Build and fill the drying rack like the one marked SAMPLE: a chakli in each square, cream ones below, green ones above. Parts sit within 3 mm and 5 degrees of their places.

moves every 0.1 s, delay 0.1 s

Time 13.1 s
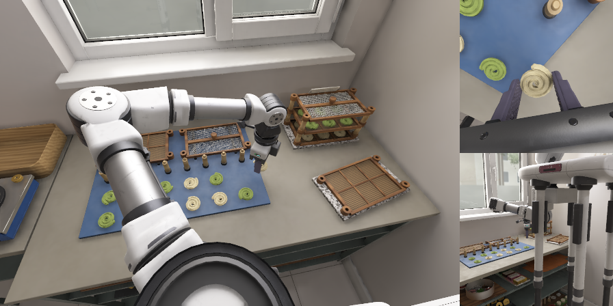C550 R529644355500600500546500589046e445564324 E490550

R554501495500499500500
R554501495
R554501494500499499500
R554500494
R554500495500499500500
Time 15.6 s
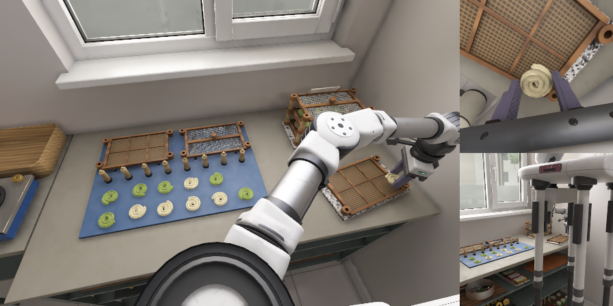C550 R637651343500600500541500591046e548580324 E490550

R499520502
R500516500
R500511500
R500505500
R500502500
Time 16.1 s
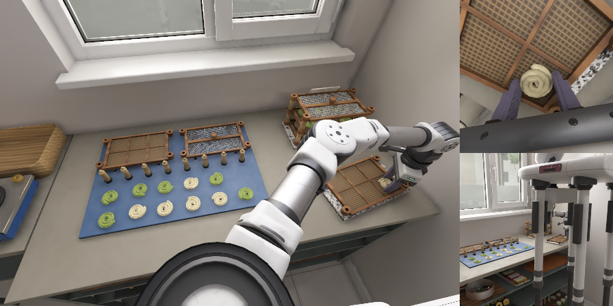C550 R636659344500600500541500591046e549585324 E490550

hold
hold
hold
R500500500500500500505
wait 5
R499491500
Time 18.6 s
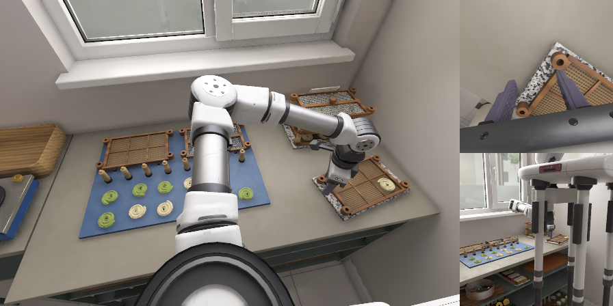C550 R576650339501600501541499591058e487569340 E490550

R446502495
R446502495
R446502494
R446503494
R447503495e451499473
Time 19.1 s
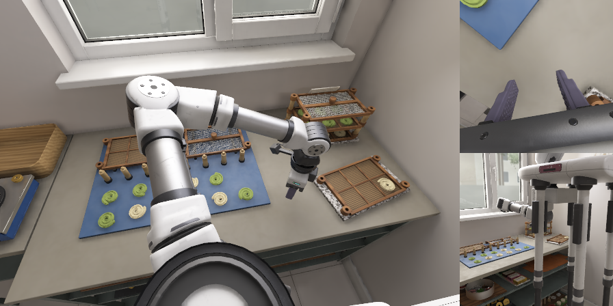C550 R547651336501600501541499591058e459565332 E490550

R447502495e452498469
R447502495e454494465
R446502494
R446503494
R447503495
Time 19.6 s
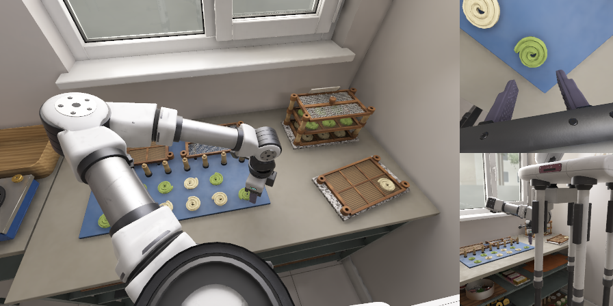C550 R518652333500600501541499591058e434563314 E490550

R450506495
R455509496
R468511496
R481511498
R491507499
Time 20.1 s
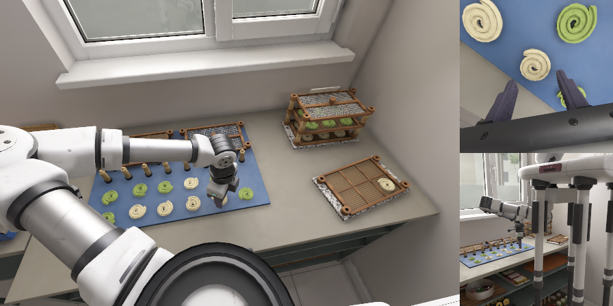C550 R495655331500600501541499591058e419561294 E490550

hold
R500500500
hold
R500501501
R500502504
R500504507
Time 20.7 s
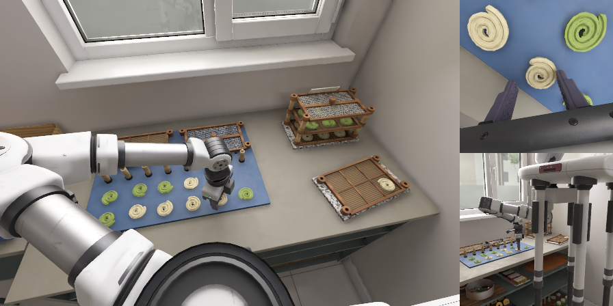C550 R491658331500600500541500591058e418562292 E490550

R500507506
R500510503
R500507500
hold
hold
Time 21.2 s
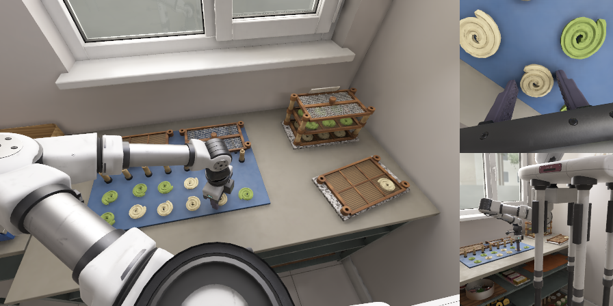C550 R491661333500600500541500591058e418564294 E490550

R500500500500500500485
hold
hold
hold
hold
hold
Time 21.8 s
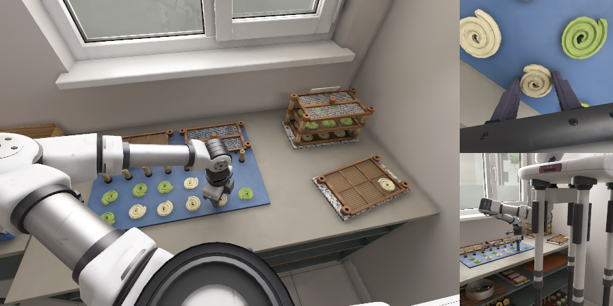C550 R491661333500600500541500591046e418564294 E490550

hold
hold
R501491500
R504483501
R515483503
R528489506
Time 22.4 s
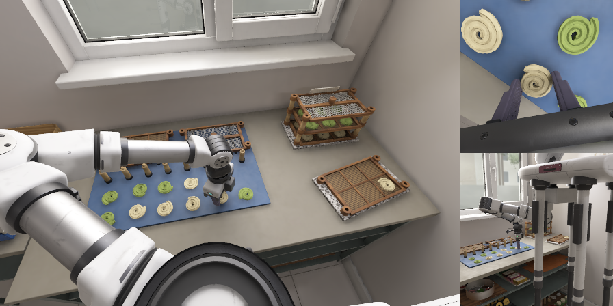C550 R492658333500600501541500591044e418562294 E490550

R541493510
R550494511
R554495512
R554496511
R554497511
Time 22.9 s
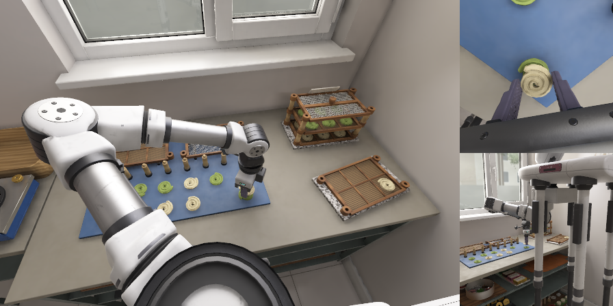C550 R517653338500600500541500591044e432563313 E490550

R554497512
R554498512
R554498512
R554497512
R554497512
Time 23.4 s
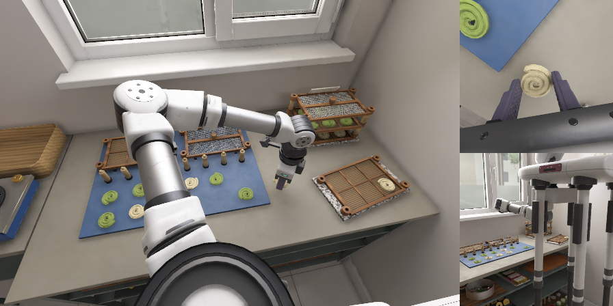C550 R546652344500600500541500591044e457567331 E490550

R554497511
R554498512
R554499512
R553499512
R553499512
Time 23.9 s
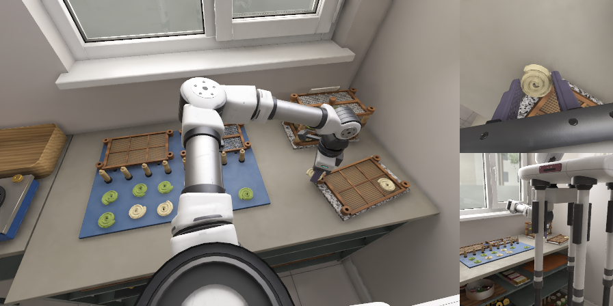C550 R575651350500600500541500591044e484570340 E490550

R554500512
R554500511
R554500512
R554500512
R554500512
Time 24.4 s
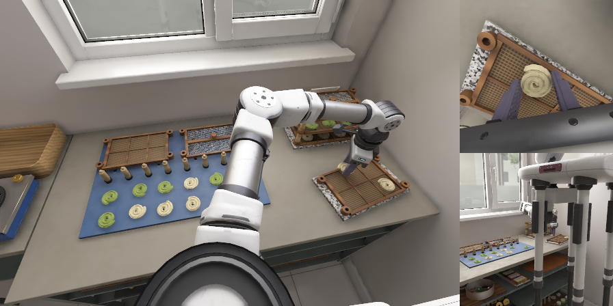C550 R604651356500600500541501591044e513575339 E490550

R552501512
R547503511
R535504509
R524504506
R512502504
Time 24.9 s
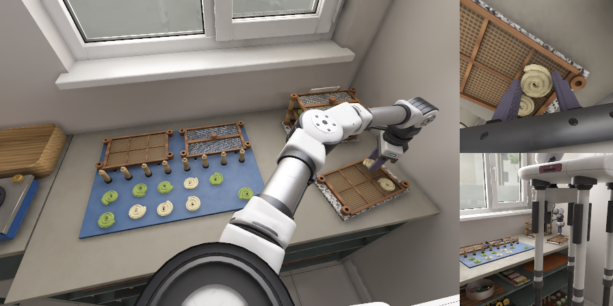C550 R628652360500600499541501591044e543581328 E490550

hold
hold
hold
R500509501
R500517501
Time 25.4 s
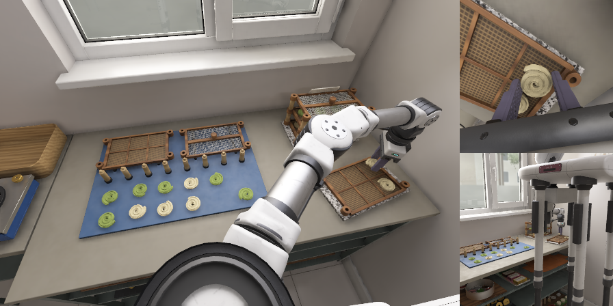C550 R630652361500600500541500591044e547583325 E490550

R500518501
R500513500
R500508500
R500503500
hold
